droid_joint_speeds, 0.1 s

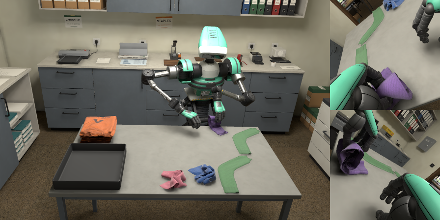R joints 87 87 -98 116 127 -21 -54, 487 -243 55, 26 28 -93, 62 69 38, 21, tips 15 29 124, 21 65 125, 4 65 125, -13 65 122, -28 68 110. L joints 62 11 -66 110 23 -104 68, 444 -76 66, -5 0 -100, -100 8 5, 8, tips 16 -38 123, 21 -62 126, 4 -60 125, -13 -56 121, -28 -56 109. Torso joints 216. Base. Camera 2092 -903 1012, -87 23 -44, 25 97 3

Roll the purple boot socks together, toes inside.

[0.00, -0.01, 0.00, -0.01, 0.01, 0.00, -0.01, 0.78, 0.000, 0.000, 0.000, 0.000, 0.000, 0.000, 0.000, 0.000, 0.000, 0.000, 0.000, 0.000, 0.000, 0.000, 0.000, 0.30, -0.08, 0.07, -0.55, 0.80, 0.04, -0.09, 1.00, 0.000, 0.000, 0.000, 0.000, 0.000, 0.000, 0.000, 0.009, 0.008, 0.000, 0.000, 0.000, 0.000, 0.010, 0.000, 0.001, 0.000, 0.000, 0.00]
